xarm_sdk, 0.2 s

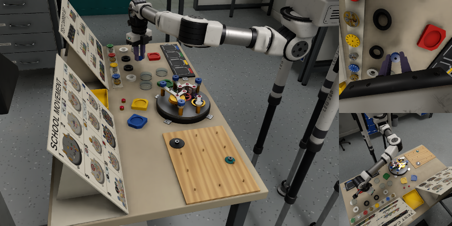R 724 -379 46, 0 0 -100, -85 -52 0, 23. Base. Camera 920 881 702, -21 -77 -61, -97 24 4
arm.set_servo_cartesian([724.2, -379.0, 45.6, -179.8, 0.1, -58.4])
arm.set_gripper_position(179)
base.move(0.0, 0.0, 0.0)

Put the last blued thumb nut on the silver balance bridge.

arm.set_servo_cartesian([713.0, -345.7, 57.6, -180.3, 0.2, -50.4])
arm.set_gripper_position(3)
base.move(0.0, 0.1, 0.0)
